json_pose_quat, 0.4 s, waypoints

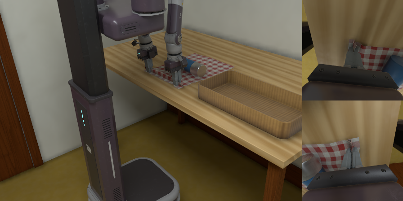R 249 -103 15, 7 0 -100, -100 0 -7, 7. L 238 118 15, 8 0 -100, 100 0 8, 3. Base. Camera -588 -1183 665, 47 74 -48, 83 -56 -6
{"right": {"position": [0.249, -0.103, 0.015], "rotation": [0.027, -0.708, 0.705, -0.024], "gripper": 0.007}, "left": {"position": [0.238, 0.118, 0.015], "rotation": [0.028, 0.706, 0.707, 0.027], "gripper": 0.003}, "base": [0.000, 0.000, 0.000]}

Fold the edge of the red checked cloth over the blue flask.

{"right": {"position": [0.247, -0.104, 0.019], "rotation": [0.015, -0.708, 0.706, -0.016], "gripper": 0.005}, "left": {"position": [0.238, 0.118, 0.019], "rotation": [0.020, 0.706, 0.707, 0.020], "gripper": 0.005}}
